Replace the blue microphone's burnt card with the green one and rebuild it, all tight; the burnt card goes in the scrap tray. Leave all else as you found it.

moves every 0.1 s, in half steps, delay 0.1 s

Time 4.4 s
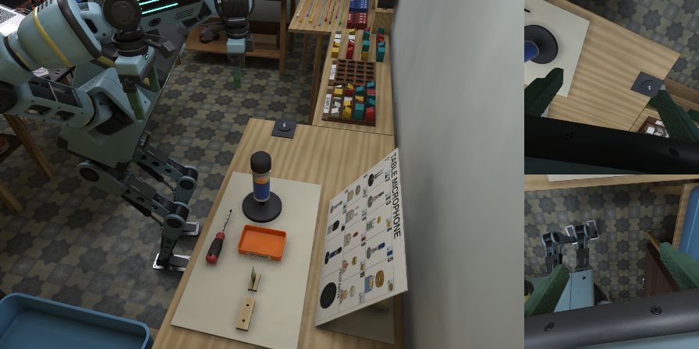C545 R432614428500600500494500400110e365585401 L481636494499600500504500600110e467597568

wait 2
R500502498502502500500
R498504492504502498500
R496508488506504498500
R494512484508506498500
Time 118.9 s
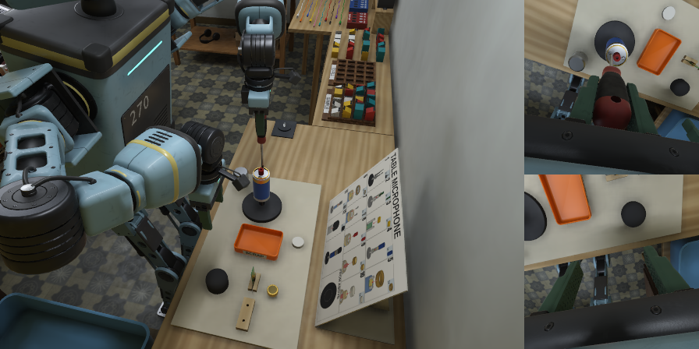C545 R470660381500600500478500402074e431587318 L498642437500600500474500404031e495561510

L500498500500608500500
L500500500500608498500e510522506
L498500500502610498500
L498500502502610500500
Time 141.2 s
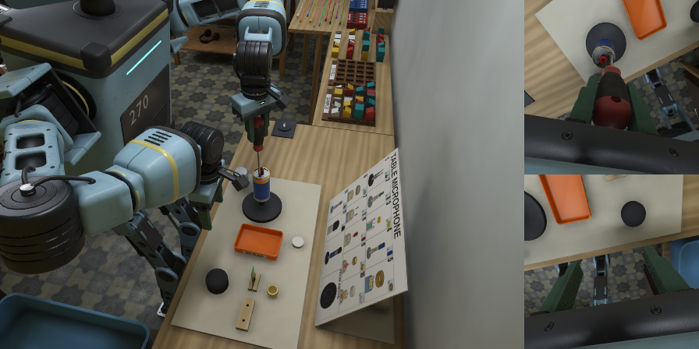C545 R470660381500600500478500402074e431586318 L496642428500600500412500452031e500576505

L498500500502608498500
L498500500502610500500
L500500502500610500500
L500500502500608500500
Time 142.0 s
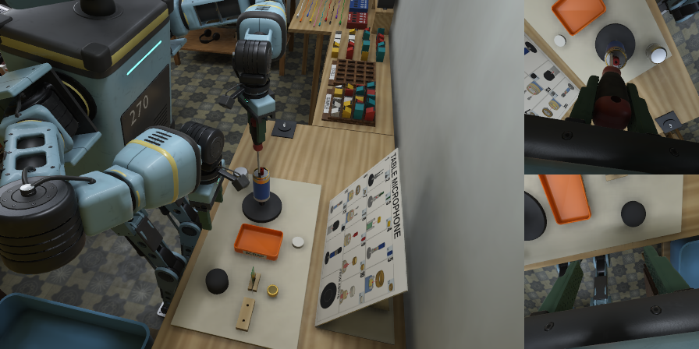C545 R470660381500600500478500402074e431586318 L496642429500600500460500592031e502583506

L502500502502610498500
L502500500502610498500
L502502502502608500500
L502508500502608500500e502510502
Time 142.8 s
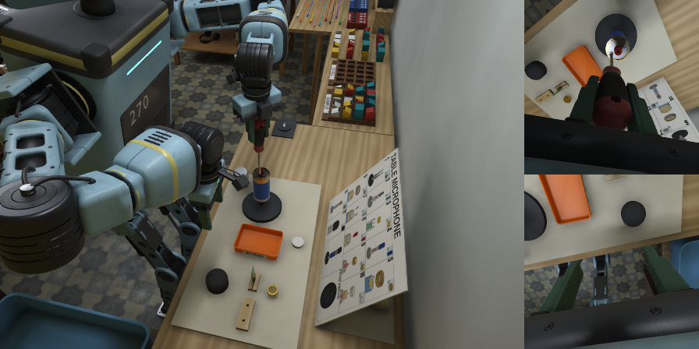C545 R470660381500600500478500402074e431586318 L496644429500600500585500552031e503589507

hold
L500502500500454500500
L498502500500408500500
L498502500500390500500
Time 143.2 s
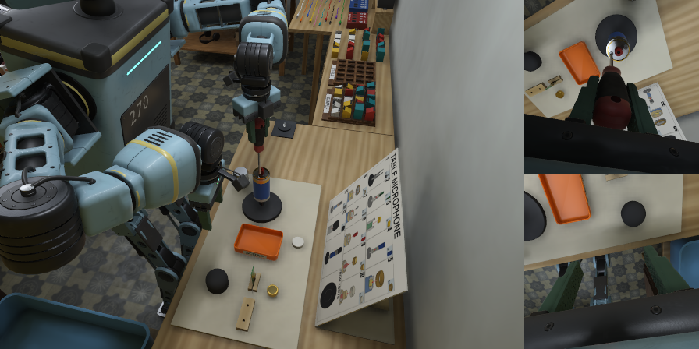C545 R470660381500600500478500402074e431586318 L496644429500600500571500571031e503589507

L498504500498388500500e498486500
L498504500498390500500
L498504498498390502500
L498504498498390502500
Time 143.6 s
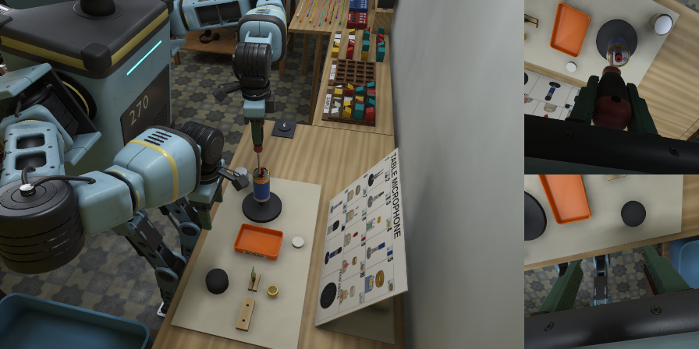C545 R470660381500600500478500402074e431586318 L496644429501600500495500600031e503586507

L498504496498390502500e498486498
L498504496498390502500
L498504496498390502500
L498504496498390502500
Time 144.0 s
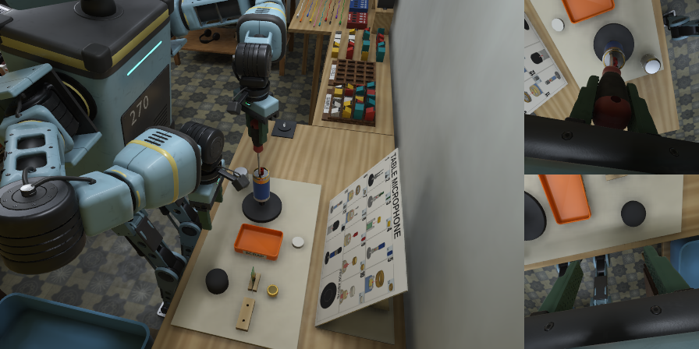C545 R470660381500600500478500402074e431587318 L496644429501600501423500564031e502583506

L500504496496388500500e496484500
L500504496496390500500
L500504496496390500500
L500504496496390500500
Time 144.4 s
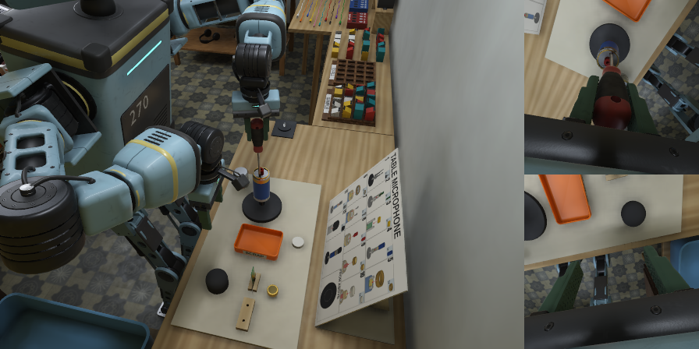C545 R470660381500600500478500402074e431586318 L496644429501600501403501475031e501579505

L502504496496390500500e496482500
L502504498496390500500
L502504498496390500500
L502504498496388500500e492480500
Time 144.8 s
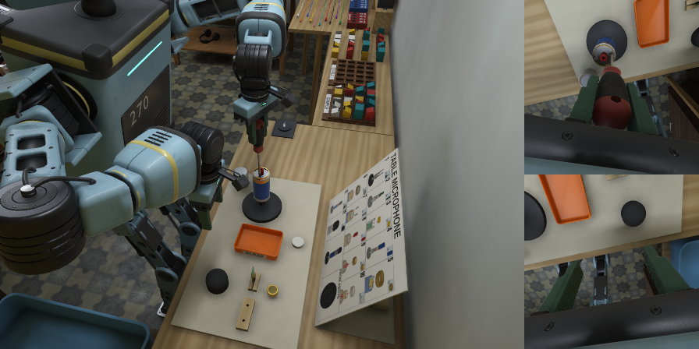C545 R470660381500600500478500402074e431587318 L496644429500600501444501417031e501576504

L502504498496388500500
L502504498496390500500
L502504498498390500500
L500496498498390500500e490472498
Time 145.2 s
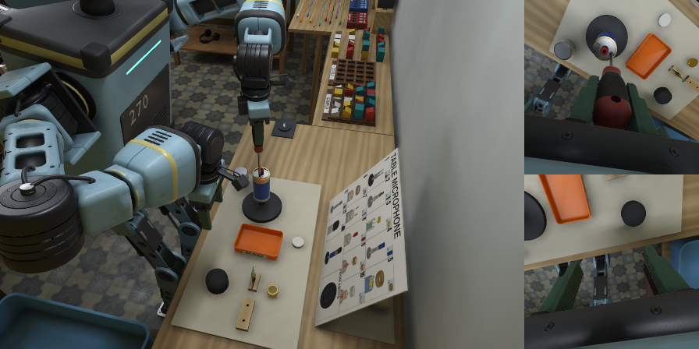C545 R470660381500600500478500402074e431586318 L496644429500600501525501403031e499572504

L500490500498406500500
L500488498498484500500
L500492498500566500500
L500500500500602500500
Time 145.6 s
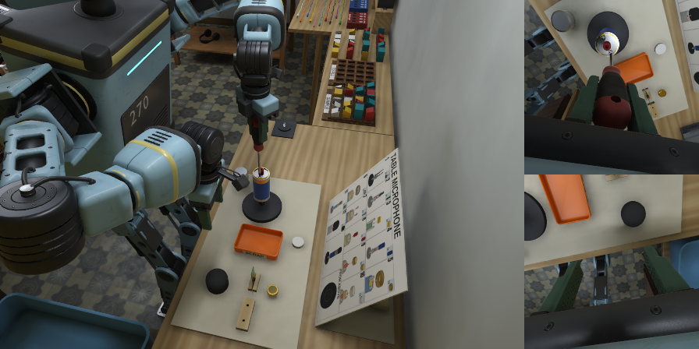C545 R470659381500600500478500402074e431586318 L496642429500600500548500412031e498569504

L500500498500608498500
L500500500500610498500
L500500500502610500500e506516502
L500500500502608500500
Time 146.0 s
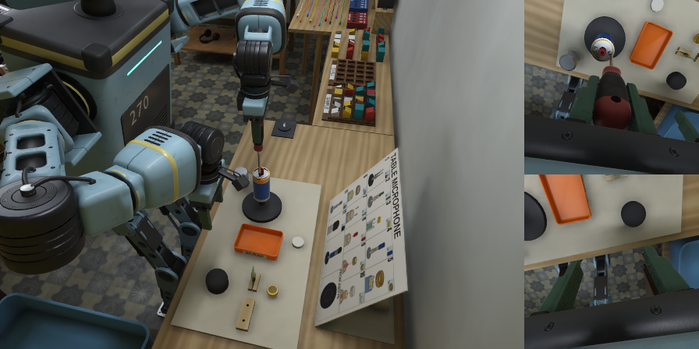C545 R470660381500600500478500402074e431586318 L496642429500600500477500403031e500573505

L498500498500608498500
L498500500500610498500
L498500502502610500500
L498500502502608500500
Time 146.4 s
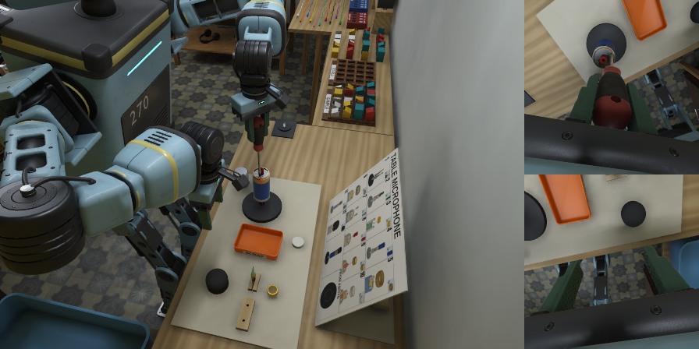C545 R470660381500600500478500402074e431586318 L496642429500600500408500461031e501578505

L500500500500608500500
L498500502500610500500e502512502
L498500502502610498500
L500500502502610498500
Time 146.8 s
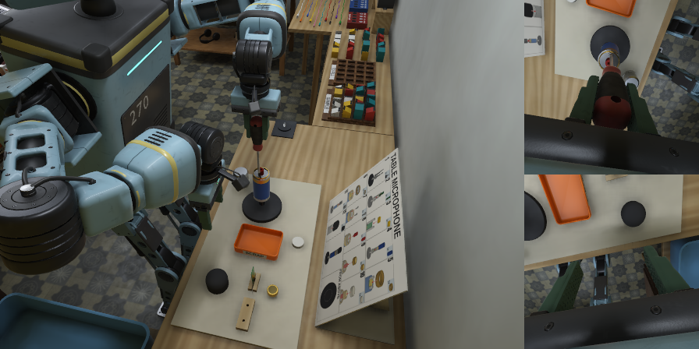C545 R470659381500600500478500402074e431586318 L496642429500600500405500532031e502581506

L500502502502610500500
L502500502500610500500
L502500502502608500500
L500500502502608500500
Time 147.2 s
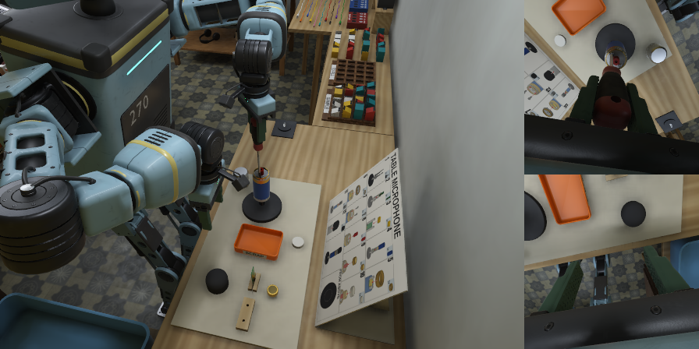C545 R470660381500600500478500402074e431586318 L496642429500600500460500592031e503585506

L500500500502610500500e502506502
L502500500500610498500
L502500500500610498500
L502506502502608500500
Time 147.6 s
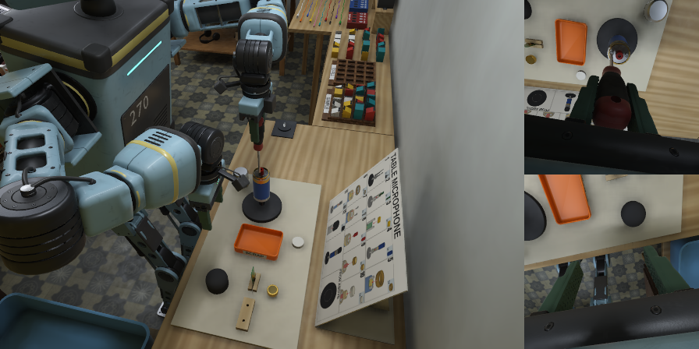C545 R470660381500600500478500402074e431586318 L496642429500600500541500591031e503587507

L502514502502602500500
L500512500500564500500
L500504500
hold
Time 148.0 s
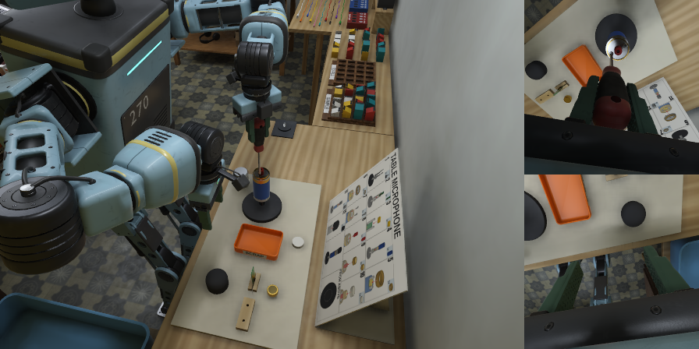C545 R470660381500600500478500402074e431586318 L496644430500600500585500552031e504590507

L500502500502500500500
hold
L500502500500492500500
L500502500500454500500
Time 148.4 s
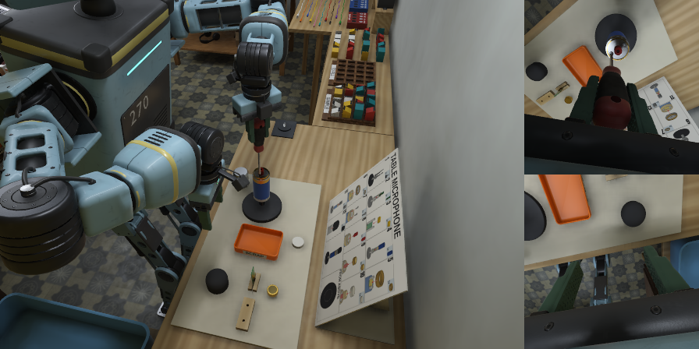C545 R470660381500600500478500402074e431586318 L496644429500600500585500553031e504590507

L498502500500412500500e498488500
L498502500500392500500
L498504500498390500500
L498504500498390500500
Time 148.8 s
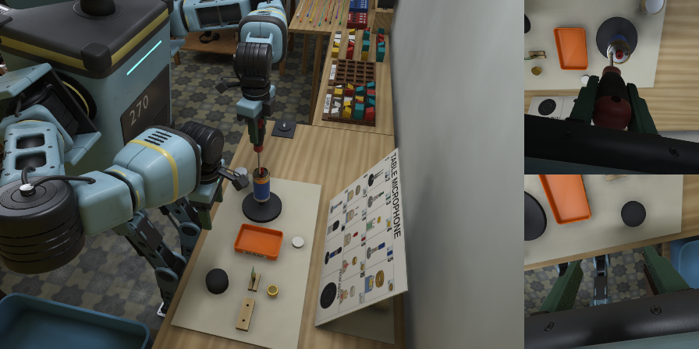C545 R470660381500600500478500402074e431586318 L496644429501600500526500597031e503588507

L498504498498390502500e498488498
L500504498498390502500
L498504498498390502500
L498504496498390502500
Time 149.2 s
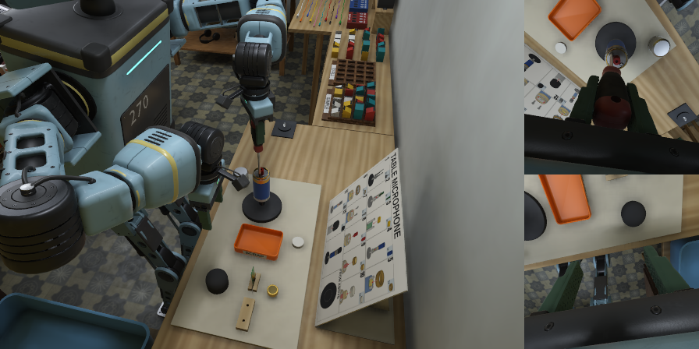C545 R470660381500600500478500402074e431586318 L496644429501600500445500584031e503585506

L498504496498392502500e498486498
L500504496498392502500
L500504496496390502500
L500504496496390500500
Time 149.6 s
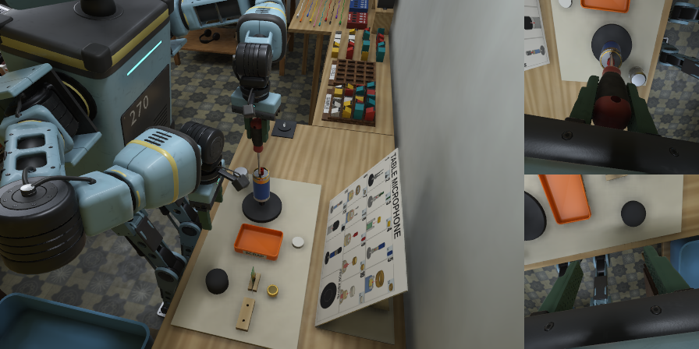C545 R470660381500600500478500402074e431586318 L496644429500600501401500516031e502582505

L500504496496390500500
L500504496496390500500e496482500
L502504496496390500500
L502504496496392500500
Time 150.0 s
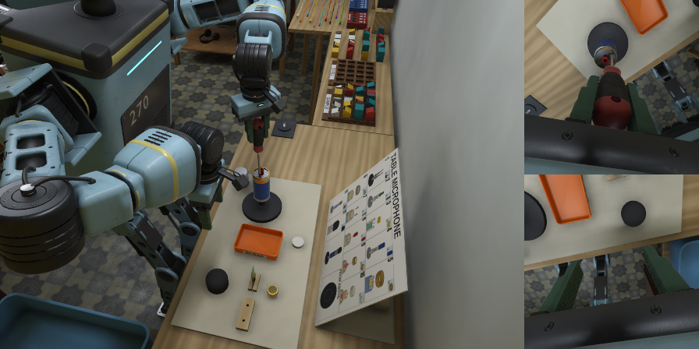C545 R470660381500600500478500402074e431586318 L496644429500600501416501446031e502580505

L502504496496392500500
L502504498496390500500e494482500
L502504498496390500500
L502504498496390500500
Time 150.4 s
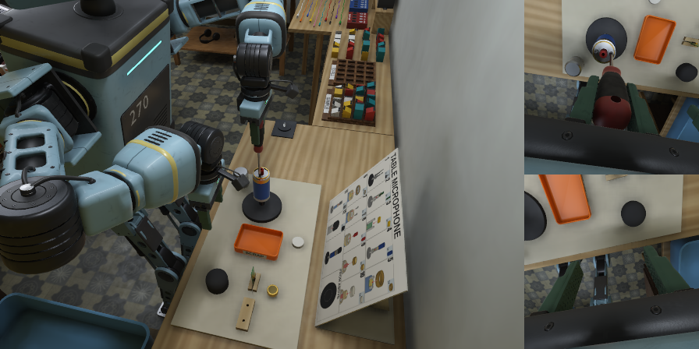C545 R470659381500600500478500402074e431586318 L496644429500600501483501401031e500576505

L502504498498390500500
L502496498498390500500e490472498
L500490500498406500500
L500488498498484500500
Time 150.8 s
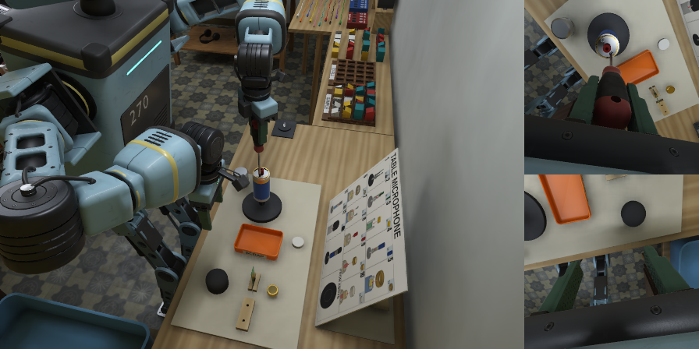C545 R470660381500600500478500402074e431586318 L497643429500600500567500425031e498570504

L500494500500566498500
L500498500500602498500
L500500498500608500500
L500500498502610500500
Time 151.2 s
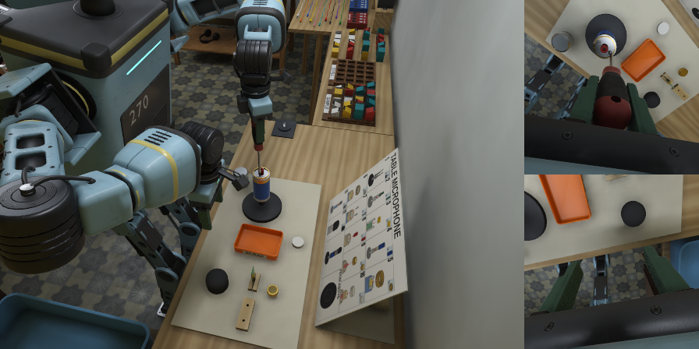C545 R470660381500600500478500402074e431586318 L496642429500600500519500402031e499572505

L500500498502610498500
L498500500500608498500
L498500500500608500500
L500500500502610500500e504512500
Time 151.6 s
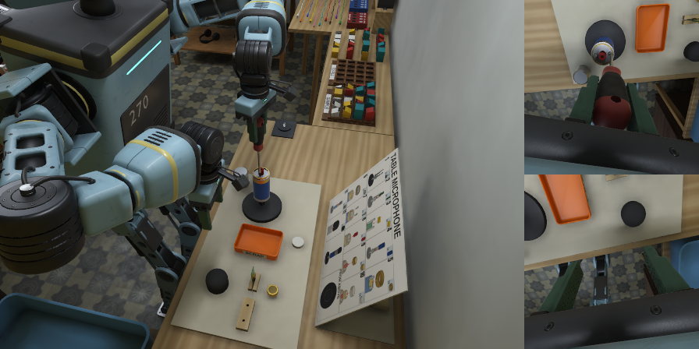C545 R470660381500600500478500402074e431586318 L496642428500600500432500427031e501579506

L498500500502610500500
L498500500500608500500
L498500502500608498500
L498500502502610498500
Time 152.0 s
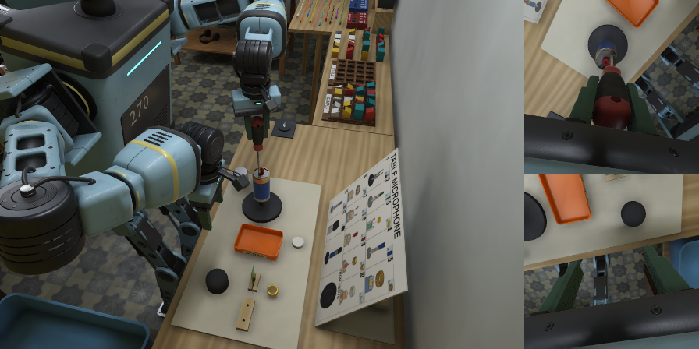C545 R470660381500600500478500402074e431586318 L496642428500600500400500491031e502581506

L500500502502610500500
L500500502502610500500
L500500502500610500500e502508502
L500500502500608500500
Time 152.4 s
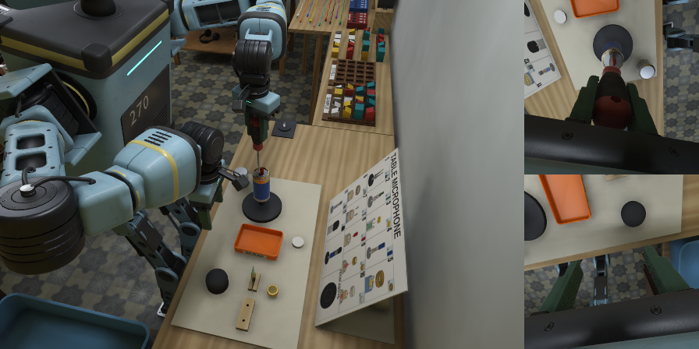C545 R470660381500600500478500402074e431586318 L496642429500600500427500568031e503585506

L500500502502608498500
L502500502502610498500
L502500502502610500500
L502500500502608500500
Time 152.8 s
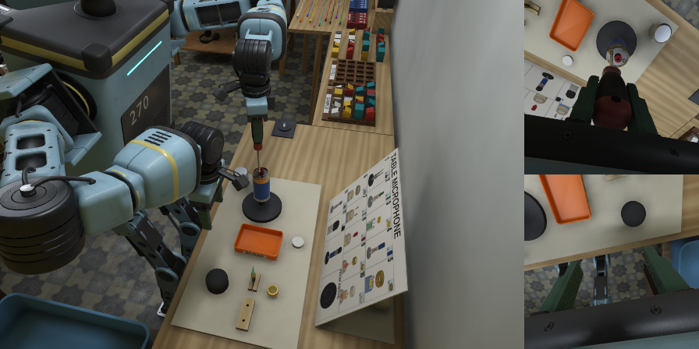C545 R470660381500600500478500402074e431586318 L496642429500600500501500600031e503587506

L502502500502610500500
L502508500500610500500e500508502
L502512500500602498500
L500510500500562498500
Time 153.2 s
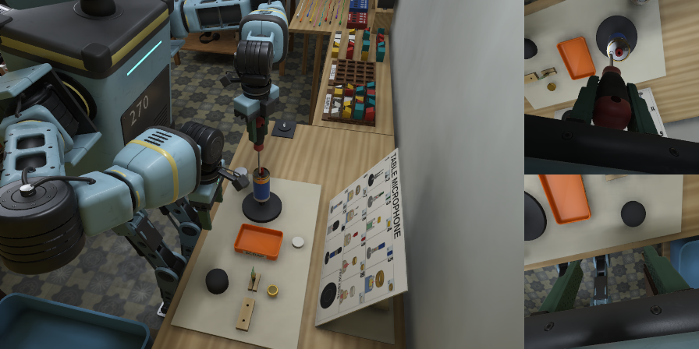C545 R470659381500600500478500402074e431586318 L496643429500600500574500567031e503589507

L500506500500522500500
hold
hold
L500504500500454500500
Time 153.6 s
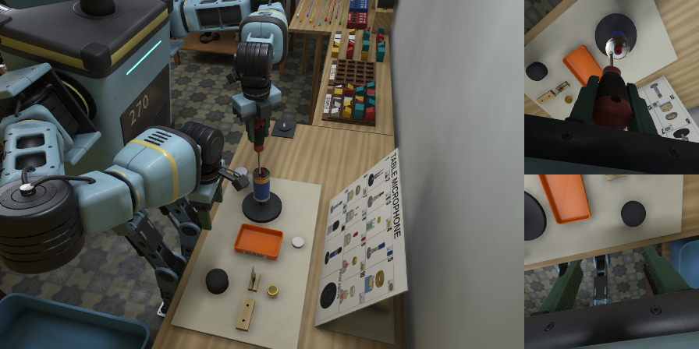C545 R470660381500600500478500402074e431586318 L496644429500600500586500552031e503590507

L500504500500410500500
L498504500500396500500
L498504500498394500500
L498504500498394500500e500488500
